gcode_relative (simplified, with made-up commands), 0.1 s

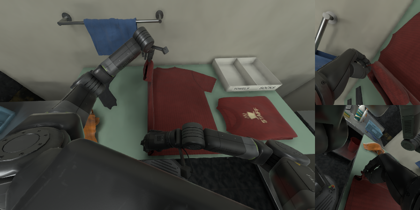R 157 99 75, -9 24 -97, -25 94 25, 0, tips 14 47 121, 22 53 125, 3 56 125, -13 50 121, -28 51 109. L 628 288 182, 9 24 -97, -99 -8 -11, 0, tips 17 -47 121, 21 -59 126, 4 -55 125, -12 -51 122, -28 -53 109. Base. Head 20 54. Camera 77 26 579, 52 20 -83, 34 -94 -1

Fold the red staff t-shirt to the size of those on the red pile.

T1 G91 G1 X1.4 Y-4.1 Z0.0 A0.5 B0.2 C0.1 S0.0
T2 G91 G1 X4.7 Y-11.8 Z-1.4 A0.9 B0.0 C-0.1 S0.0
